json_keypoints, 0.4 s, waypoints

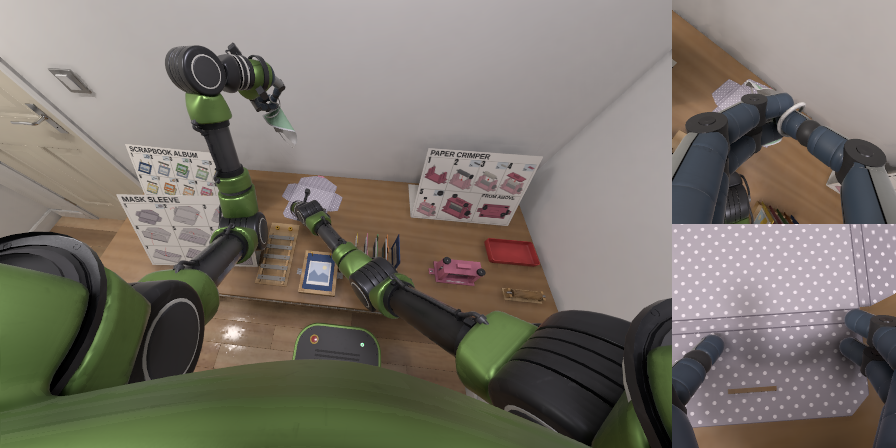R 640 175 20, 54 -15 -83, -19 -98 6, 90, tips 0 -55 145, 12 53 147, -12 51 146. L 675 242 499, 62 0 -79, 45 -82 35, 0, tips 0 3 142, 12 -2 144, -12 -5 145. Base. Head 6 60. Camera 100 10 861, 49 5 -87, 10 -99 0
{"right": {"points": [575.2, 193.4, 119.6, 650.5, 228.9, 17.1, 629.7, 121.1, 23.6], "thumb": [0.0, -55.5, 145.5], "index": [11.5, 52.6, 146.6], "middle": [-11.5, 50.7, 146.3]}, "left": {"points": [601.0, 242.5, 593.3, 679.6, 234.1, 502.5, 670.6, 250.5, 495.4], "thumb": [0.0, 2.8, 141.8], "index": [11.5, -1.9, 143.7], "middle": [-11.5, -4.7, 144.5]}, "base": [0.0, 0.0, 0.000], "head": [0.103, 1.048]}

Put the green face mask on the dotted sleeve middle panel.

{"right": {"points": [578.0, 134.9, 120.1, 643.5, 175.7, 13.0, 629.4, 66.6, 19.4], "thumb": [0.0, -54.3, 145.2], "index": [11.5, 52.9, 146.5], "middle": [-11.5, 53.1, 146.3]}, "left": {"points": [602.9, 241.9, 594.2, 680.5, 233.5, 502.5, 671.2, 250.1, 495.3], "thumb": [0.0, -11.4, 133.2], "index": [11.5, 8.4, 138.3], "middle": [-11.5, 8.6, 138.2]}, "base": [0.2, -0.5, 0.000], "head": [0.088, 1.047]}
